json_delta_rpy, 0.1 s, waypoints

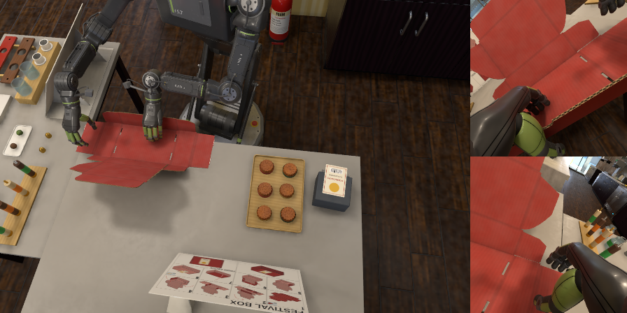R 556 -264 847, -4 24 -97, 99 10 -2, 60, tips 15 11 124, 21 87 126, 4 84 125, -12 84 122, -26 83 111. L 415 -68 795, 3 -2 -100, -96 -28 -3, 72, tips 15 -3 124, 20 -91 125, 3 -89 124, -13 -86 122, -27 -84 111. Base. Camera 917 570 2011, -38 -21 -90, -40 91 -4

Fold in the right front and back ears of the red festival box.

{"right": {"position": {"x": 23.9, "y": 7.1, "z": -6.0}, "rotation": {"roll": 1.3, "pitch": 0.2, "yaw": -7.5}, "grip": 0.54, "thumb": {"thumb_x": 0.0, "thumb_y": 8.7, "thumb_z": 0.0}, "index": {"index_x": 0.0, "index_y": -3.1, "index_z": 0.0}, "middle": {"middle_x": 0.0, "middle_y": -0.3, "middle_z": 0.1}, "ring": {"ring_x": 0.0, "ring_y": -0.8, "ring_z": 0.0}, "little": {"little_x": -0.8, "little_y": 3.0, "little_z": -1.2}}, "left": {"position": {"x": -2.5, "y": 2.1, "z": -15.8}, "rotation": {"roll": 0.0, "pitch": 2.4, "yaw": -0.5}, "thumb": {"thumb_x": 0.2, "thumb_y": -0.1, "thumb_z": 0.1}, "index": {"index_x": 0.6, "index_y": -0.1, "index_z": -0.1}, "middle": {"middle_x": 1.2, "middle_y": 0.3, "middle_z": 1.2}, "ring": {"ring_x": 0.0, "ring_y": 0.2, "ring_z": 0.0}, "little": {"little_x": -0.9, "little_y": -3.3, "little_z": -1.5}}, "base": {"forward": -0.2, "left": -0.1, "turn_left": 0.0}}
